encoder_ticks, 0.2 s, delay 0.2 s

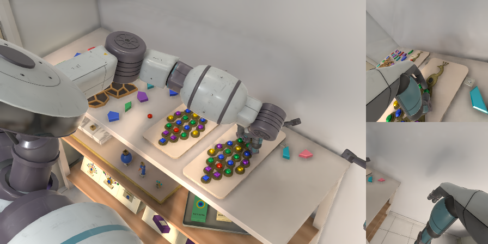R joints -22 112 44 113 73 -52 51, 716 -381 265, 0 0 -100, 100 0 0, 119, tips 21 -14 152, 30 130 154, 6 130 155. L joints 106 22 -100 83 56 -102 137, 793 98 16, 1 0 -100, -30 -95 -1, 4, tips 23 -40 132, 27 -73 135, 9 -56 78. Torso joints 447. Base. Camera 2 -543 1083, 45 56 -69, 77 -64 -1
1797,3328,2553,3335,2876,1461,2628,119,21,-14,152,30,130,154,6,130,155,3250,2298,906,2997,2684,886,3605,4,23,-40,132,27,-73,135,9,-56,78,447,0,0,2048

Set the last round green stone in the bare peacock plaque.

1800,3325,2553,3338,2876,1458,2627,119,21,-14,152,30,130,154,6,130,155,3270,2305,905,3016,2698,874,3601,5,23,-39,132,27,-74,135,9,-56,78,446,0,0,2048
